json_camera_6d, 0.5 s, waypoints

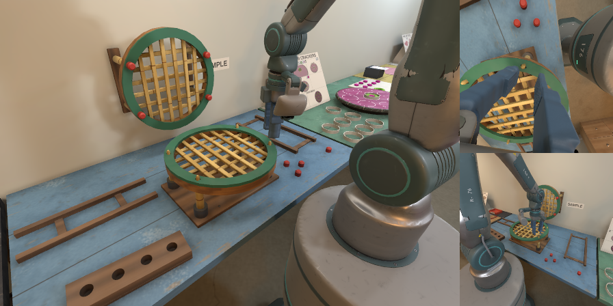R 127 -58 687, -1 85 53, 14 53 -84, 32. Base. Camera 516, 0 -84 -54
{"arm": {"position": [0.127, -0.058, 0.687], "rotation": [0.990, -0.064, 0.126, 0.141, 0.528, -0.838], "gripper": 0.032}, "base": [0.000, 0.000, 0.000]}

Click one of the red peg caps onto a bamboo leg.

{"arm": {"position": [0.201, -0.056, 0.797], "rotation": [0.994, -0.064, 0.084, 0.105, 0.547, -0.830], "gripper": 0.032}, "base": [0.000, 0.000, 0.000]}
